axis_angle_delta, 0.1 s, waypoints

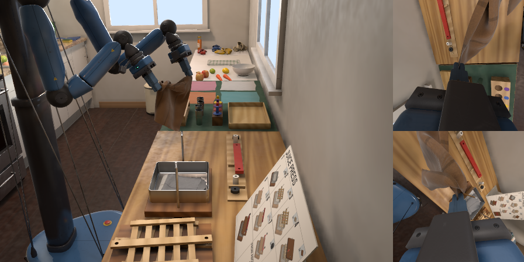R 458 -104 315, 54 -10 -84, 74 -42 53, 2. L 578 101 318, 40 -27 -88, -79 38 -48, 2. Base. Camera 662 -1465 709, -3 92 -40, 100 2 -3

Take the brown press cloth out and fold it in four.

right position: -0.1 0.1 0.0; rotation: 0.44 0.01 -0.90 1.8; gripper: 0.0
left position: 0.7 -0.2 0.1; rotation: 0.10 0.01 -0.99 1.9; gripper: 0.0
base: 0.0 0.0 0.0
